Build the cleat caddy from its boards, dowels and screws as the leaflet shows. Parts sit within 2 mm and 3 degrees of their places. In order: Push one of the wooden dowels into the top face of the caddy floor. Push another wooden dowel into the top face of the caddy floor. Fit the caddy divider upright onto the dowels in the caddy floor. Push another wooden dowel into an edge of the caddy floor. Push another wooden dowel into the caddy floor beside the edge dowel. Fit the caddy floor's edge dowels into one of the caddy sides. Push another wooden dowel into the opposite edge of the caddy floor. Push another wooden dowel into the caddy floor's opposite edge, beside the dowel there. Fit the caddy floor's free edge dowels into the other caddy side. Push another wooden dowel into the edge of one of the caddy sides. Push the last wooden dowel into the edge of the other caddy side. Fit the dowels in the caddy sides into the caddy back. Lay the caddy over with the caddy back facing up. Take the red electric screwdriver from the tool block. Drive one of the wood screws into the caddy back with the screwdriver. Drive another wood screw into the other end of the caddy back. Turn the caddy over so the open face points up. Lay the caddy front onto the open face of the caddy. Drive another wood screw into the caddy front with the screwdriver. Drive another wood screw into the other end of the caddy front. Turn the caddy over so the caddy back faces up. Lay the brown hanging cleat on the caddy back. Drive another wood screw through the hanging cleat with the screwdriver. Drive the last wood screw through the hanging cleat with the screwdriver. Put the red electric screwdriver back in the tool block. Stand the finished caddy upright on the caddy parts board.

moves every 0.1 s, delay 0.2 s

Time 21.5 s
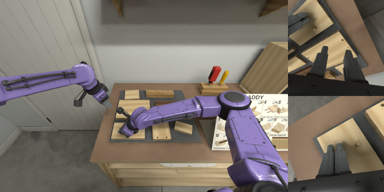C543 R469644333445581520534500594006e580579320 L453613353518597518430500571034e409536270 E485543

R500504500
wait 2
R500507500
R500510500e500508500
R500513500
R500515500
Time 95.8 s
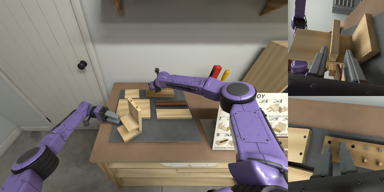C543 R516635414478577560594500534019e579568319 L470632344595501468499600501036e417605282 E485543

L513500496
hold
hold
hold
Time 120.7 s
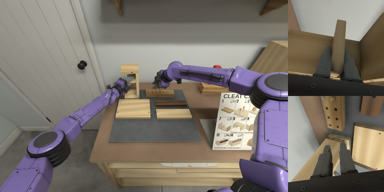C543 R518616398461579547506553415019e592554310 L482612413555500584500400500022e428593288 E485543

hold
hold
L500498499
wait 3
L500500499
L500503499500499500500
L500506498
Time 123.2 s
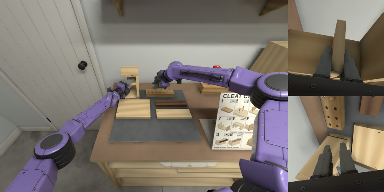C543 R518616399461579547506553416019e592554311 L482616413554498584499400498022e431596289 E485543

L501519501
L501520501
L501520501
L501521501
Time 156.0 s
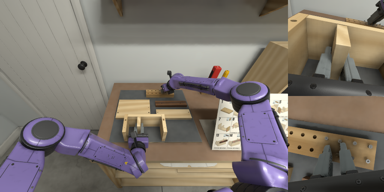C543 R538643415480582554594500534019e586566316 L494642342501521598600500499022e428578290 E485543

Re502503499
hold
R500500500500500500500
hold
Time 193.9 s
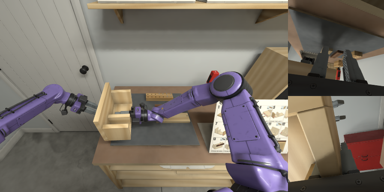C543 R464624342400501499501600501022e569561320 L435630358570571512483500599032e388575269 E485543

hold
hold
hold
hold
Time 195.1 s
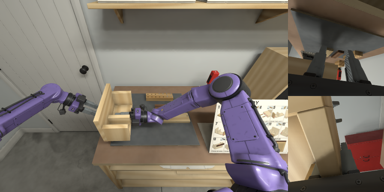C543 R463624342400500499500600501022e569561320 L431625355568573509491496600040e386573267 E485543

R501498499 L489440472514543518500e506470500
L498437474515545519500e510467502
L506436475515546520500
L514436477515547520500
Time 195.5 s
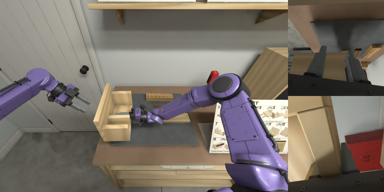C543 R463625342400500499500600501022e569561320 L427607347554584494537483591040e387564267 E485543

L521438479515547520500
L528443482515547520500
L534449485516546520500
L541458489516546519500e527475510
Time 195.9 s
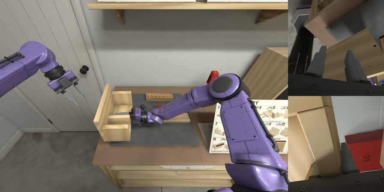C543 R463625342400500499500600501022e569561320 L432590341532594488575482563040e393552268 E485543

L547466493515544518500e529481512
L550480497513538516500
L549492500510531513500
L539504501507520509500
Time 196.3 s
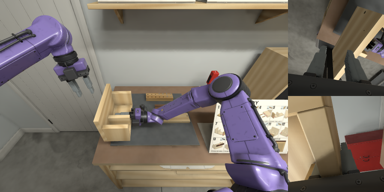C543 R463625342400500499500600501022e569561320 L446578339508600495598493518040e401545271 E485543

L527512501
L514511500
L507507500501502500500
L502502499
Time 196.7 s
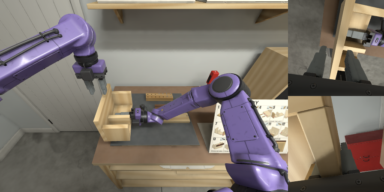C543 R463625342400500499500600501022e569561320 L456580339500600500600500500040e406545274 E485543

hold
hold
hold
hold
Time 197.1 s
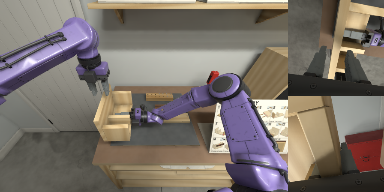C543 R463625342400500499500600501022e569561320 L457581339500600501600500499040e407545274 E485543

hold
L500499497
L501497496
L501497494
L501497495
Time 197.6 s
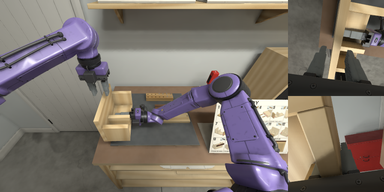C543 R463625342400500499500600501022e569561320 L457581339500600500600500499040e406545274 E485543

hold
hold
hold
L501514498500498500500
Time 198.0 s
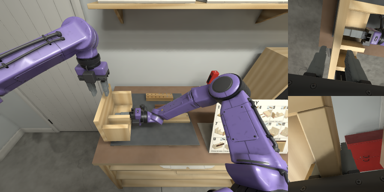C543 R463625342400500499500600501022e569561320 L457580338500600500600500499040e406545274 E485543

L502528497e490516503
L502541497500498500500
L501546497
L500548498
L500546498
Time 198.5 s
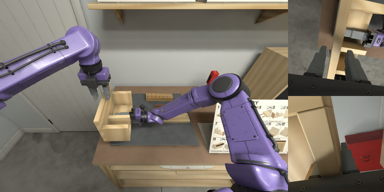C543 R463625342400500499500600501022e569561320 L457589338500600500600500501040e403550275 E485543

L500536498
R500497499499500501500 L501524499e494516501
L501512499
hold
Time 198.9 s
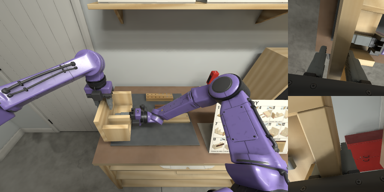C543 R463625342400500499500600501022e569561320 L457604337500600500600500501040e400556276 E485543

L500501499
hold
hold
L500500499501500500460
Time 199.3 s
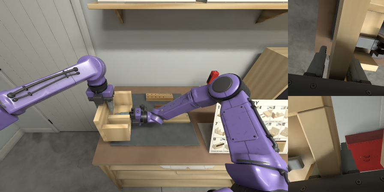C543 R463625342400500499500600500022e569561320 L457605338500600500600500501040e400558276 E485543

hold
hold
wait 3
R500499498500500500512
hold
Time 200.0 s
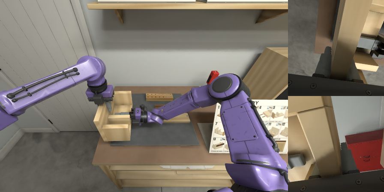C543 R463625342400500499500600501022e569561320 L457605338500600501600500501022e400558276 E485543

hold
R501501499499500500500 L501496499500500499500
hold
hold
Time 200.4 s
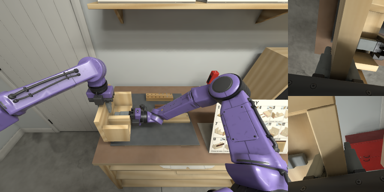C543 R463624342400500499500600500034e569561320 L457606337499600501600501501022e400558276 E485543

R506500499
R516500499
R529500499e518493495
R542499500e525493493
R552498500e533490489 L500499500501500501500
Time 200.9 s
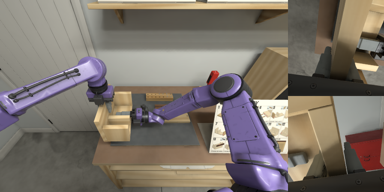C543 R467625342400500499500600500034e572561319 L457606337499600501600501501022e400558276 E485543

R557495500501499501500e536488486 L498505501502501505500
R554490498506494501500 L496510503504503511500
R545484497514487501500 L493512505506505519500
R536478495521480502500 L489515507507506528500
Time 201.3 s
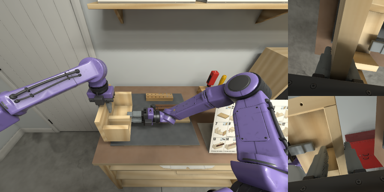C543 R485624342400500497500600503035e582557316 L458607338498600504600502500024e400558276 E485543

R531475494525475502500 L487517508509507535500
R527481494527474502500 L494510509510510534500
R525484494528473502500 L496507511511512532500e530492513
R523487494528473502500 L497505511511513531500e528496512
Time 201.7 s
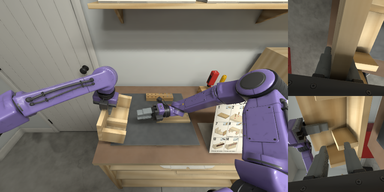C543 R494617340403502476496597525034e585553313 L455612341469594513595532494022e407556279 E485543

R522488494528473501500 L498505512511514530500e527498511
R522489495528473501500 L499504512512515529500e525500510
R522489495528473501500 L501503513512516529500e524502509
R523490496528473501500 L503503513512517528500
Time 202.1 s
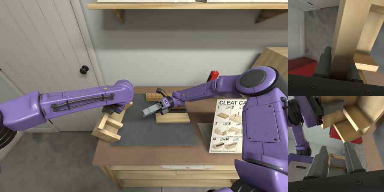C543 R501614339414512451484585550034e582550313 L453616345443577531577562488022e416555283 E485543

R522491496528473501500 L505502515511518528500
R522492497528473501500 L507502516511520527500
R522493498528472502500 L508503517511521527500
R522493499528472502500 L511504517511522526500e513514507
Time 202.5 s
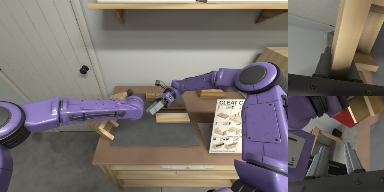C543 R508611338430529435466567566034e579547313 L454617350432552551552584484022e422557286 E485543

R522494499528473502500 L514504518511524525500
R521495500528473501500 L517504519510525523500
R521496500528474501500 L520505520510527522500
R520497501528473501500 L522506521509528520500
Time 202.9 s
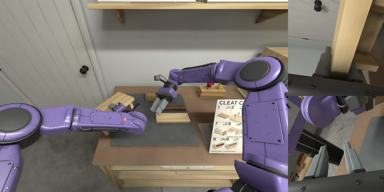C543 R515609338450549429444545570034e576542311 L458620356438527574525596485022e426561288 E485543

R520498501528473501500 L526506521509529517500e509502502
R519499502528473501500 L529507522508530514500e508499501
R518500503527474501500 L531508521508530511500e510498501
R517501504527474501500 L534509520507530508500e511498501
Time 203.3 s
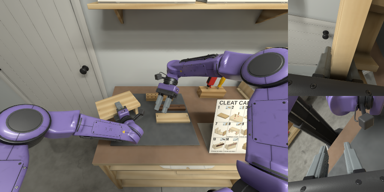C543 R522609338470570435424523561034e575535307 L466623363462511592503599490022e428562288 E485543

R517502504526475501500 L536510519507529504500e513502502
R515503504524477501500 L535512518506524500500
R513503504521480501500 L531514516506516497500
R511504503518483501500 L523516513504508496500
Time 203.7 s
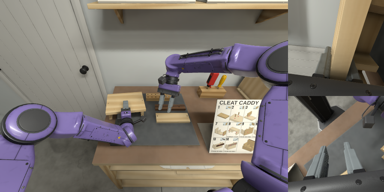C543 R527609340484586452410507542034e578530301 L477627370493504600496600496022e432562289 E485543

R510506503514487501500 L514518507503503497500
R508505502510491501500 L507515503
hold
R502501499
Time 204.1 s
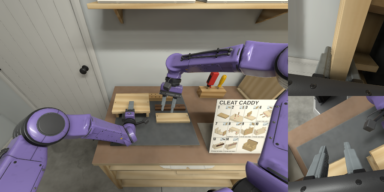C543 R530611341490593465404500528034e581528297 L483634373501502600500600498022e437568290 E485543

R501500498501499500500
hold
hold
hold
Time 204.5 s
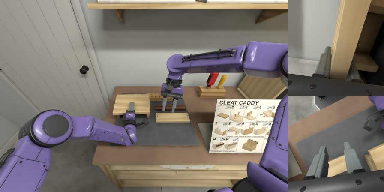C543 R531612341491594467403499526034e582527297 L483635374501501600500600499022e437569290 E485543

hold
hold
L500496500
hold
hold
